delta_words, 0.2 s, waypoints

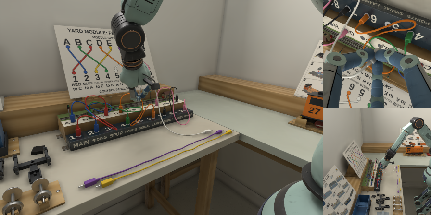R -75 185 648, 4 82 57, -95 21 -24, 5, tips 0 -13 145, 5 2 145, -11 7 146. Base. Camera 326, 1 33 94, 100 -4 0

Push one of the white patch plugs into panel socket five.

R right 6 down 32 away 13 tipaway 4 ccw 2 tipright 2 close 5t499509496i499500499m509489493 B500500500
